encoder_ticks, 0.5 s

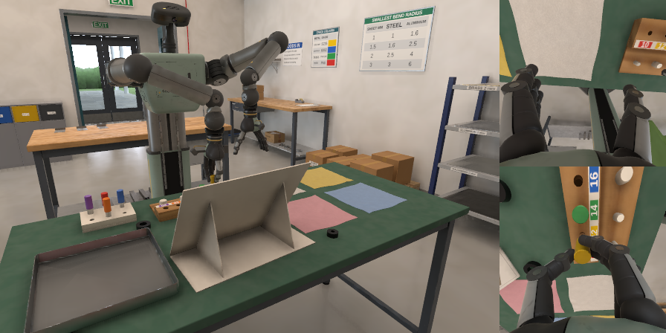R joints 95 3 -115 84 -68 8 -9, 514 11 122, -2 -3 -100, -100 -1 2, 18, tips 0 -19 144, 23 3 145, 0 17 147, -23 77 145. L joints 124 40 -138 126 -55 7 -102, 427 230 195, 0 0 -100, 0 -100 0, 126, tips 0 76 145, 23 -74 147, 0 -74 147, -23 -74 147. Torso joints 830. Base. Camera 1600 -456 537, -82 48 -30, 50 86 0
3134,2078,736,2999,1279,2145,1942,18,0,-19,144,23,3,145,0,17,147,-23,77,145,3456,2500,474,3485,1417,2123,884,126,0,76,145,23,-74,147,0,-74,147,-23,-74,147,830,0,0,2048

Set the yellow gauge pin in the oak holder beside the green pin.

3131,2076,734,2994,1280,2144,1940,3,0,-10,141,23,1,144,0,4,142,-23,78,145,3456,2500,474,3485,1417,2123,884,126,0,76,145,23,-74,147,0,-74,147,-23,-74,147,830,0,0,2048
